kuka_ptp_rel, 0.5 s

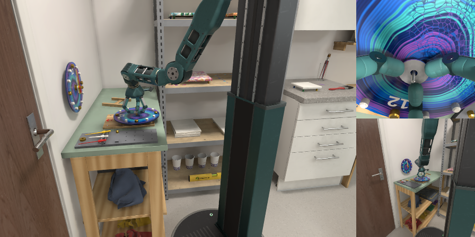R joints 57 23 70 -36 -74 -115, 277 -423 905, 0 0 -100, 47 88 0, 26, tips 0 -23 135, 18 10 135, -17 10 135. Torso joints 826. Base. Camera 582 684 1330, -41 -83 -38, -89 45 0

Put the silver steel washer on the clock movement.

PTP_REL {A1 0.14, A2 0.38, A3 -2.93, A4 -0.42, A5 2.14, A6 1.44}
GRIP(23.8)
